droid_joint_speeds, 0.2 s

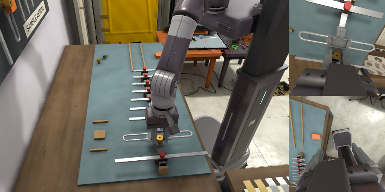R joints -42 37 1 113 0 29 42, 342 68 260, 0 0 -100, 0 -100 0, 94. L joints 123 74 16 46 0 45 -148, -224 633 89, 0 -1 -100, -43 -90 1, 29. Torso joints 830. Base. Camera -612 948 667, 65 -42 -63, -53 -85 2

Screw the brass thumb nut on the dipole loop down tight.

[0.00, 0.00, 0.00, 0.00, 0.00, 0.00, 0.00, 0.00, 0.01, -0.03, 0.01, 0.02, 0.01, -0.01, 2.19, 0.62, 0.000, 0.000, 0.000, 0.00]
